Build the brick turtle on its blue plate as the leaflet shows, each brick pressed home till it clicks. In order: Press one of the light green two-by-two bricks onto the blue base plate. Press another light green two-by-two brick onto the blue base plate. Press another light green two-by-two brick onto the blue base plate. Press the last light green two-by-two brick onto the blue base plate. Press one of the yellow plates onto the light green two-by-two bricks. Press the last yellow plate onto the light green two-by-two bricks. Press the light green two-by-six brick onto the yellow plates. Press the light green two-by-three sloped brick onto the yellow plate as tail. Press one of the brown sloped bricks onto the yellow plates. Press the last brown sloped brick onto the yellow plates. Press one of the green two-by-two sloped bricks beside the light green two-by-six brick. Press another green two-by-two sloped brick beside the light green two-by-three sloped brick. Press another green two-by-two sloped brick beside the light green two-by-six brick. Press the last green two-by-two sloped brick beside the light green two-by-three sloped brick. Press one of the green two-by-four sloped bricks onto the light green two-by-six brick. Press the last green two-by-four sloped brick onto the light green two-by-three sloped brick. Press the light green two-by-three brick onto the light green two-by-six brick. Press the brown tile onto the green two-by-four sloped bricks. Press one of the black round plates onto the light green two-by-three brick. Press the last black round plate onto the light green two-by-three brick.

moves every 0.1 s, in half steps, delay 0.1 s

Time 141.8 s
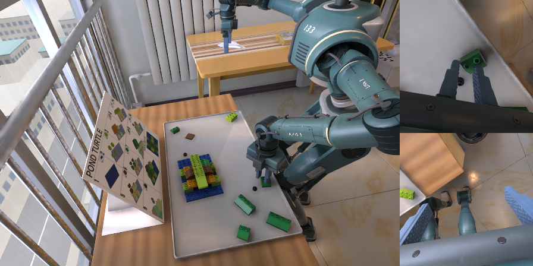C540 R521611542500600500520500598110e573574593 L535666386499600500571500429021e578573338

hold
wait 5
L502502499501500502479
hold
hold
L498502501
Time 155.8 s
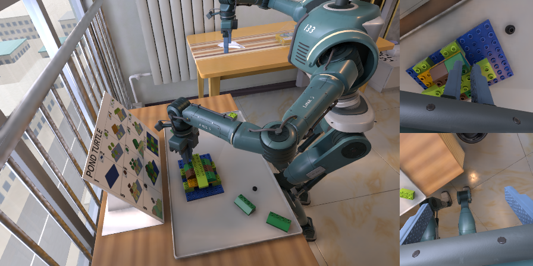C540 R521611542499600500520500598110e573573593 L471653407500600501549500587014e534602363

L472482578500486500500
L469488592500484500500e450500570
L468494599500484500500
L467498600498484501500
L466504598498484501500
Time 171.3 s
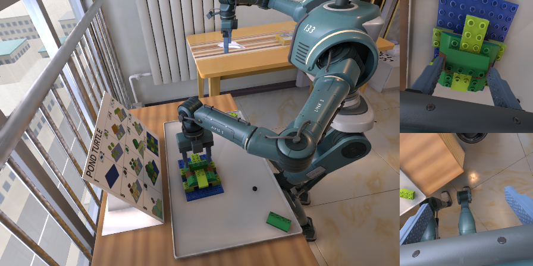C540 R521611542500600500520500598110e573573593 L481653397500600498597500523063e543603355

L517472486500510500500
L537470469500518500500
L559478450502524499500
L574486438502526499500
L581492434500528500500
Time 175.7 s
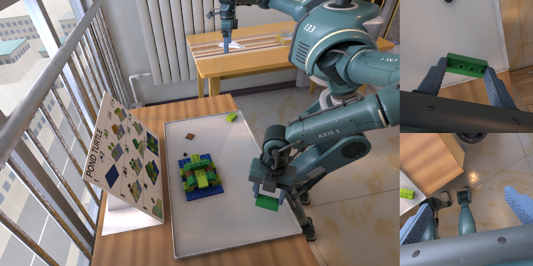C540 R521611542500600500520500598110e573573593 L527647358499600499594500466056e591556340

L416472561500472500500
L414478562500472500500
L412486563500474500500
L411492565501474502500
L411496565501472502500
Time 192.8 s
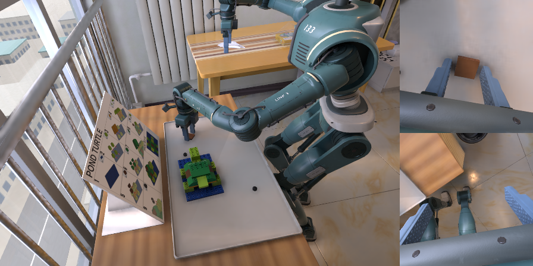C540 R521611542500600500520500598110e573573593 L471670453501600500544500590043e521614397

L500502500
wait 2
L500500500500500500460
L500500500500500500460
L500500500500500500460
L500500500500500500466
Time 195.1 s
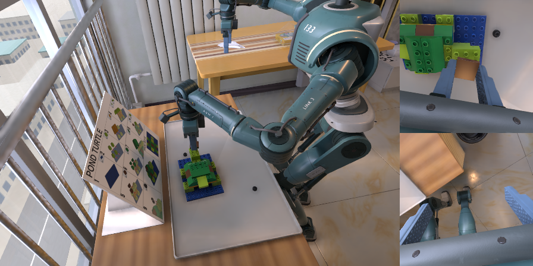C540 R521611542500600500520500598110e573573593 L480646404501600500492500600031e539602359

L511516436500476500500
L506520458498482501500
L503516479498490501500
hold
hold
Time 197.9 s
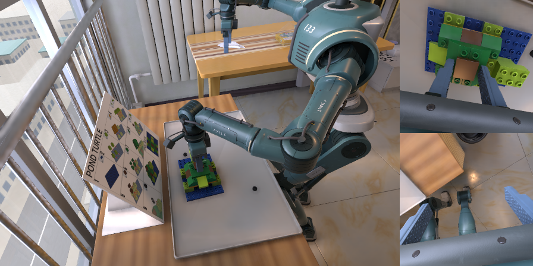C540 R521611542500600500520500598110e573573593 L482651394500600500478500597038e545601353

L539466487500504500500
L568476480500506500500
L590488473500508500500
L600498471500508500500
L605508471502508499500
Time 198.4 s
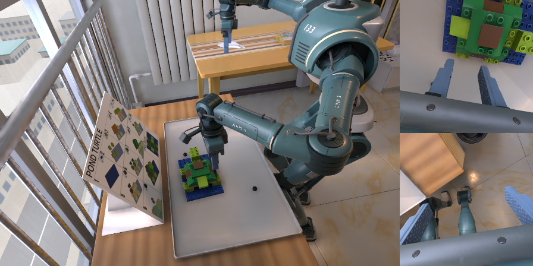C540 R521611542500600500520500598110e573573593 L503647388499600500484500599038e560590343

L603518472501508497500
L599532472501508497500
L590542473502508499500
L570550479502506499500
L550554485500506500500e519482500
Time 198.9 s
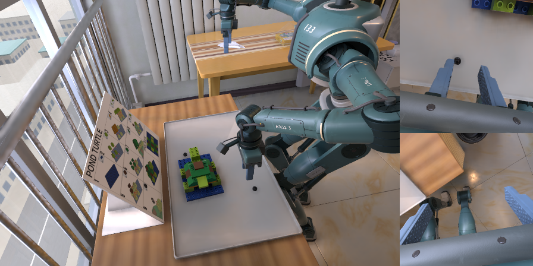C540 R521611542500600500520500598110e573573593 L526657381500600500491500600038e578570338

L526546493500506500500
L509534496500506500500
L503520498
L500506500
hold
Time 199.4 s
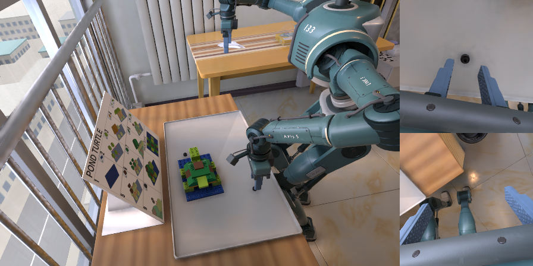C540 R521611542499600500520500598110e573573593 L528663380500600500494500600038e578571338

hold
hold
L499512498500500500475
L497524495
L500526496500498500500
L501520497
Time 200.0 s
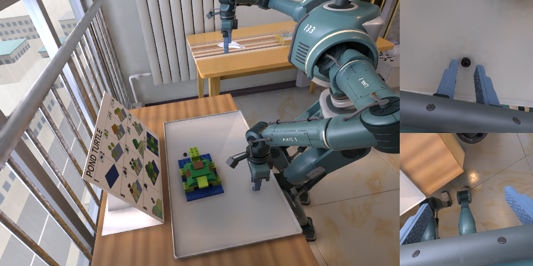C540 R521611542500600500520500598110e573573593 L528667380500600500493500600016e576573338

L500514500
L500510500
hold
hold
L500500500500500500487
hold
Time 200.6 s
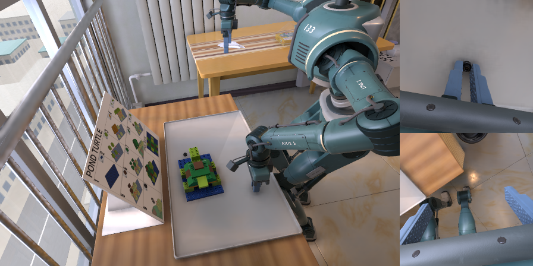C540 R521611542500600500520500598110e573573593 L528669380500600500493500600012e576574338

hold
hold
L500498500
L498482501
L495460503500498500500
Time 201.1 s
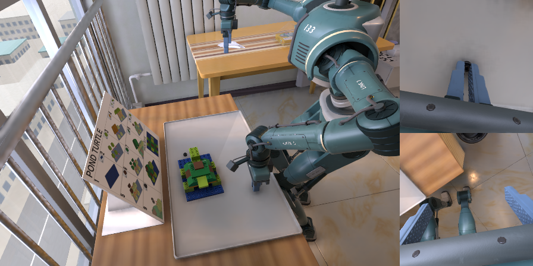C540 R521611542500600500520500598110e573573593 L528667380500600500493500600008e576573338

L483442511500496500500
L471432521500494500500
L452432533499494498500
L435438544499494498500
L424452551500494500500
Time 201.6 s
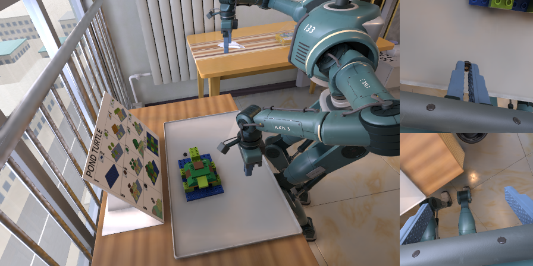C540 R521611542499600500520500598110e573573593 L518651387500600500488500599008e572578338

L417464556500494500500
L415474560498494501500
L413482561498494501500e408568552
L412492559499494503500e411554562
L415498557501494502500
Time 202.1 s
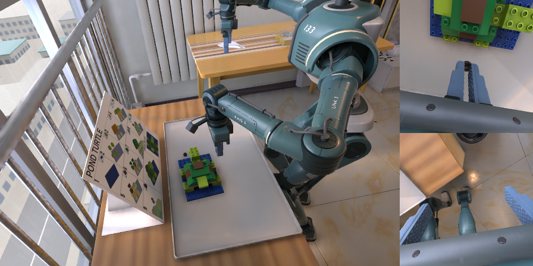C540 R521611542499600500520500598110e573573593 L493644404500600500482500598008e549598350

L426508552500494500500
L440514543498494501500
L459520529
L476520515501498502500
L490514506
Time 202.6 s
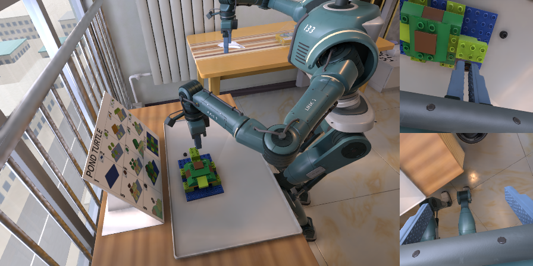C540 R521611542499600500520500598110e573573593 L481648412500600499478501598008e536605363

hold
hold
hold
L500506500
L500512500
L500514500
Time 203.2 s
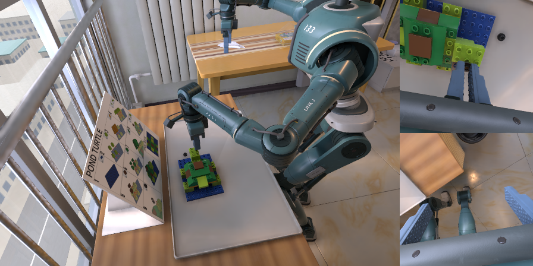C540 R521611542500600500520500598110e573573593 L481650412500600500478500598008e537605363

L499512498
L500514500
L500520500
hold
hold
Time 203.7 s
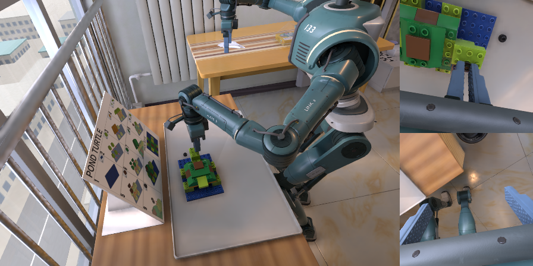C540 R521611543499600500520500598110e573573593 L481650412499600500478500598008e537606363

L500516500
L500512500
L500510500
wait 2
L500506500
L499502498
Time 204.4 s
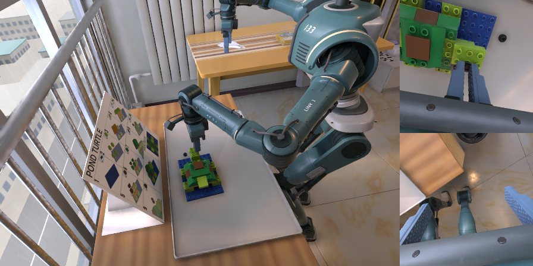C540 R521611542499600500520500598110e573573593 L481650412500600500478500598008e537606363

hold
L499504498
L499506498
L499508498
L500514500
L500520500
hold
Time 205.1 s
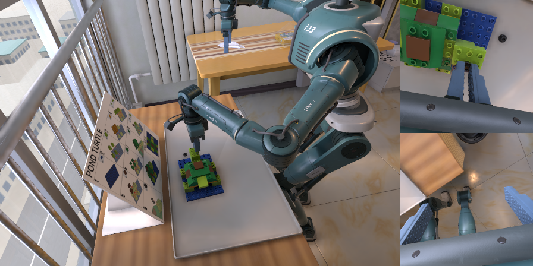C540 R521611542499600500520500598110e573573593 L481650412500600500478500598008e537606363

hold
L500516500
L500512500
L500510500
hold
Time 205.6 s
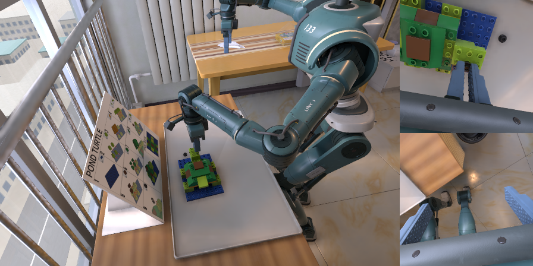C540 R521611542499600500520500598110e573573593 L481650412500600500478500598008e537606363

hold
L500506500
L500502500
L501502502
hold
L501504502
L501508502
L500514500
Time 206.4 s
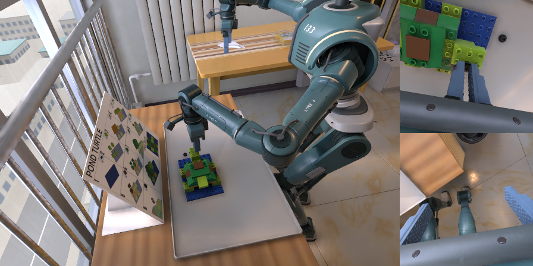C540 R521611542499600500520500598110e573573593 L481650412500600500478500598008e537606363

L500520500
hold
hold
L500516500
L500510500
hold
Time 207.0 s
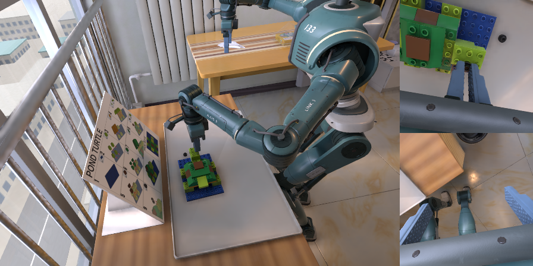C540 R521611542499600500520500598110e573573593 L481650412500600500478500598008e537606363

hold
hold
L500500500
L500488500
L500478500
L500476500
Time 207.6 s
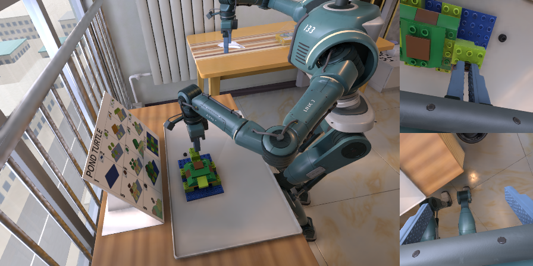C540 R521611542500600500520500598110e573573593 L481648412500600500478500598008e536605363

L500482500
L500488500
hold
hold
hold
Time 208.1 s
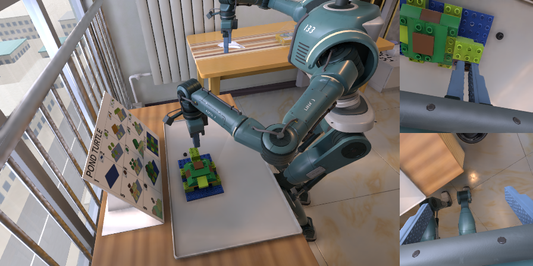C540 R521611542499600500520500598110e573573593 L481645412500600500478500598008e536604363

L500508500
L501516502
L503522501
L500522500
L497518499
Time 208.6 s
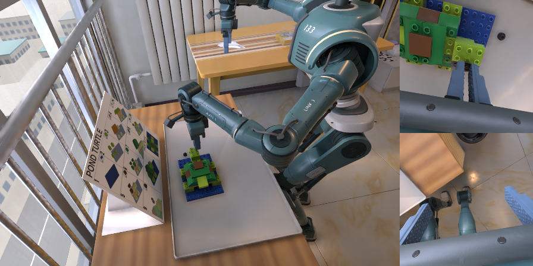C540 R521611542500600500520500598110e573573593 L481649412500600500478500598008e537606363

L497514499
L499514498
L502518499
L502520499
hold
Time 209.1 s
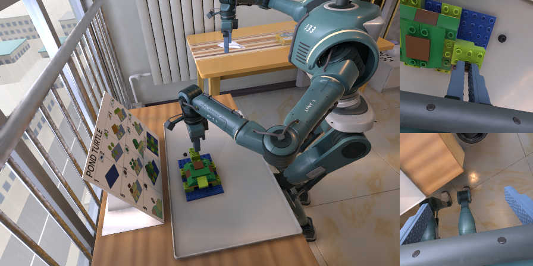C540 R521611543499600500520500598110e573573593 L481650412499600500478500598008e537606363

L502516499
L502510499
hold
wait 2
L500506500
L502502499
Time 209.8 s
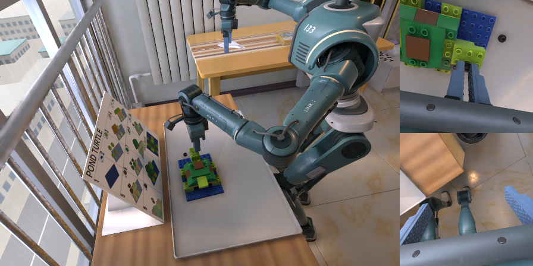C540 R521611542499600500520500598110e573573593 L481650412500600500478500598008e537606363

hold
hold
L502504499
L501508497
L500514500
L500520500
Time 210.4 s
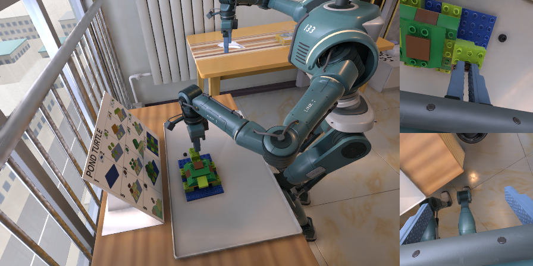C540 R521611543499600500520500598110e573573593 L481650412500600500478500598008e537606363

hold
hold
L500516500
L500510500
hold
hold
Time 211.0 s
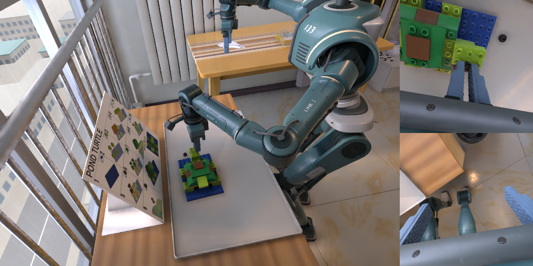C540 R521611542499600500520500598110e573573593 L481650412500600500478500598008e537606363

hold
L500500500
L500490500
L500480500e496486498
L500474500
L500480500
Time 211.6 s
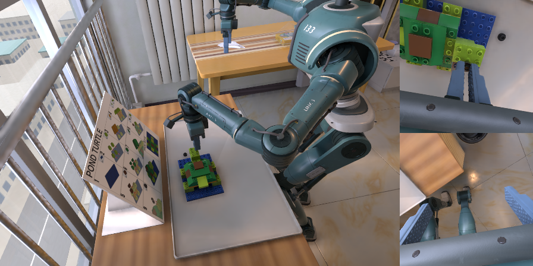C540 R521611542499600500520500598110e573573593 L481647412500600500478500598008e536604363

L500488500
hold
hold
hold
L500508500
L501516502
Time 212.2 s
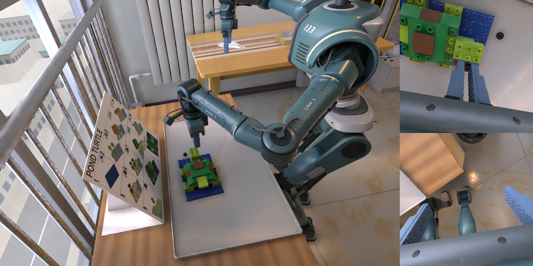C540 R521611542500600500520500598110e573573593 L481646412500600500478500598008e536604363

L501522502
L498522501
L497518499
L497512499
L499514498
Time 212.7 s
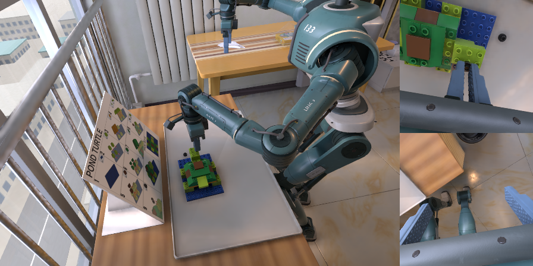C540 R521611542499600500520500598110e573573593 L481650412500600500478500598008e537606363

L500518500
L500520500
hold
L500516500
L500510500
hold
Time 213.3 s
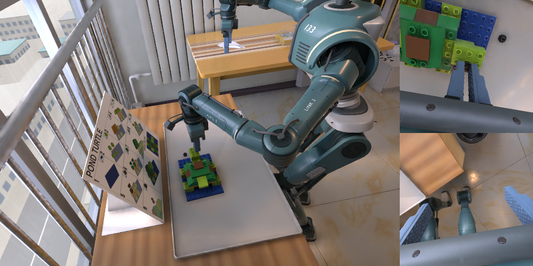C540 R521611542499600500520500598110e573573593 L481650412500600500478500598008e537606363

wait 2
L500506500
L500502500
hold
L502504499
hold
